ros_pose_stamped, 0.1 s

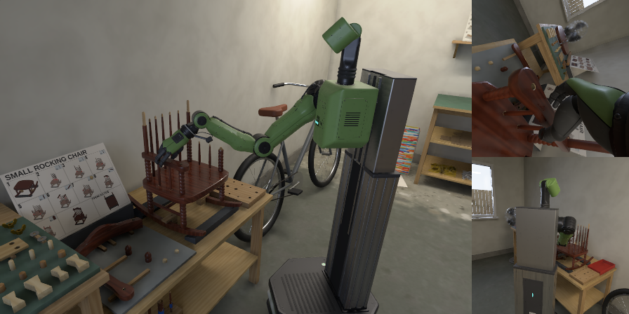R 733 -63 298, 43 -34 -83, 64 77 2, 54, tips 15 13 124, 23 81 125, 6 81 125, -10 40 66. Base. Camera 592 1167 838, -11 -91 -39, -99 11 3
pose: {position: {x: 0.7327, y: -0.0629, z: 0.2983}, orientation: {x: 0.329, y: 0.899, z: -0.089, w: 0.274}}
gripper: {position: 0.0537}
thumb: {thumb_x: 0.0151, thumb_y: 0.0125, thumb_z: 0.1243}
index: {index_x: 0.0234, index_y: 0.0814, index_z: 0.1254}
middle: {middle_x: 0.0059, middle_y: 0.0810, middle_z: 0.1252}
ring: {ring_x: -0.0098, ring_y: 0.0401, ring_z: 0.0657}
base: {forward: 0.0000, left: 0.0000, turn_left: 0.000}

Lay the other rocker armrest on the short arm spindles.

pose: {position: {x: 0.7121, y: -0.0524, z: 0.3299}, orientation: {x: 0.329, y: 0.903, z: -0.074, w: 0.267}}
gripper: {position: 0.0571}
thumb: {thumb_x: 0.0151, thumb_y: 0.0105, thumb_z: 0.1243}
index: {index_x: 0.0234, index_y: 0.0824, index_z: 0.1254}
middle: {middle_x: 0.0060, middle_y: 0.0830, middle_z: 0.1252}
ring: {ring_x: -0.0095, ring_y: 0.0407, ring_z: 0.0661}
